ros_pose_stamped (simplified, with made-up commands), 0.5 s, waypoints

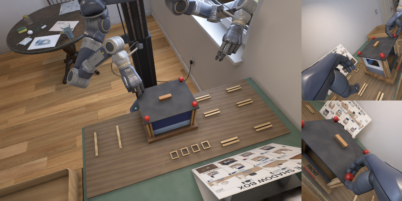R 417 -115 1084, -1 0 -100, 97 25 -1, 17, tips 15 30 124, 24 62 126, 7 62 126, -10 43 56, -22 42 50. L 414 297 1156, 13 -39 -91, -76 55 -35, 38, tips 15 -20 124, 24 -73 125, 6 -74 126, -10 -40 66, -22 -39 60. Base. Camera 953 -127 1708, -59 7 -80, 27 95 -12
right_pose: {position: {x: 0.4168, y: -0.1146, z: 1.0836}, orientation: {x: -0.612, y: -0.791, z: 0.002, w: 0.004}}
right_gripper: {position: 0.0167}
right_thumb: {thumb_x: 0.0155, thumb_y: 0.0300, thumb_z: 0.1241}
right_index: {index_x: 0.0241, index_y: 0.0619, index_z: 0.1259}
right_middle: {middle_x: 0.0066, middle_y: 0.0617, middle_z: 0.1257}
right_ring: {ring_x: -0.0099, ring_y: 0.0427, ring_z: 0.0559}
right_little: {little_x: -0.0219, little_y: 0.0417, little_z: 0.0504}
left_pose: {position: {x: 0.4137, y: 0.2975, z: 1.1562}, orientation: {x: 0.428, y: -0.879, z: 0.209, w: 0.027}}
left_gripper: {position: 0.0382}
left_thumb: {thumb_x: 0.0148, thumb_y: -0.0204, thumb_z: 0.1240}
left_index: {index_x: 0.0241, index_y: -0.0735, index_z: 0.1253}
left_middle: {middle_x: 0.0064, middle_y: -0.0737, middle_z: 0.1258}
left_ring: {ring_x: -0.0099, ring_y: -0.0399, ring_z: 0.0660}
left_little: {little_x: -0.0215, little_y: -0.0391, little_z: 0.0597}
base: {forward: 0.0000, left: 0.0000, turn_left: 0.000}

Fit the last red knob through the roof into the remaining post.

right_pose: {position: {x: 0.4145, y: -0.1176, z: 1.1212}, orientation: {x: -0.612, y: -0.791, z: 0.002, w: 0.004}}
right_gripper: {position: 0.0359}
right_thumb: {thumb_x: 0.0153, thumb_y: 0.0205, thumb_z: 0.1243}
right_index: {index_x: 0.0242, index_y: 0.0733, index_z: 0.1255}
right_middle: {middle_x: 0.0066, middle_y: 0.0728, middle_z: 0.1253}
right_ring: {ring_x: -0.0099, ring_y: 0.0406, ring_z: 0.0584}
right_little: {little_x: -0.0214, little_y: 0.0402, little_z: 0.0534}
left_pose: {position: {x: 0.4137, y: 0.2974, z: 1.1563}, orientation: {x: 0.428, y: -0.879, z: 0.209, w: 0.027}}
left_gripper: {position: 0.0383}
left_thumb: {thumb_x: 0.0150, thumb_y: -0.0202, thumb_z: 0.1240}
left_index: {index_x: 0.0241, index_y: -0.0736, index_z: 0.1253}
left_middle: {middle_x: 0.0063, middle_y: -0.0737, middle_z: 0.1258}
left_ring: {ring_x: -0.0099, ring_y: -0.0399, ring_z: 0.0661}
left_little: {little_x: -0.0214, little_y: -0.0391, little_z: 0.0590}
base: {forward: -0.0002, left: -0.0002, turn_left: 0.000}
